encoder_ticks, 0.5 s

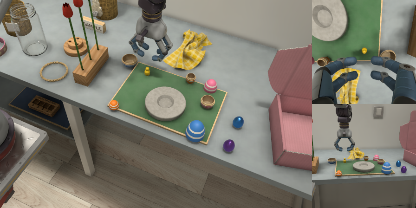R joints 27 36 104 0 40 -116, 796 -249 88, 0 0 -100, 0 100 0, 29, tips 18 -22 131, 18 22 131, -18 22 131, -18 -22 131. Torso joints 363. Base. Camera 96 -550 767, 59 23 -78, 41 -91 4
2350,2460,3228,2048,2502,725,29,18,-22,131,18,22,131,-18,22,131,-18,-22,131,363,0,0,2048

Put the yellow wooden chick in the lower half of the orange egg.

2350,2477,3235,2048,2476,725,29,18,-22,131,18,22,131,-18,22,131,-18,-22,131,363,0,0,2048
